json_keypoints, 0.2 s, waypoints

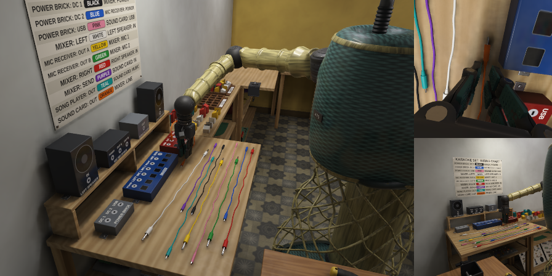R 640 -313 46, 0 0 -100, 84 -54 0, 17. Base. Camera 741 909 762, -14 -87 -46, -99 15 2
{"arm": {"points": [640.2, -312.8, 165.9, 624.2, -303.2, 46.0, 655.1, -323.1, 45.9]}, "base": [0.0, 0.0, 0.000]}

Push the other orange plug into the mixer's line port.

{"arm": {"points": [639.0, -316.2, 151.5, 623.0, -306.5, 31.5, 653.9, -326.5, 31.4]}}
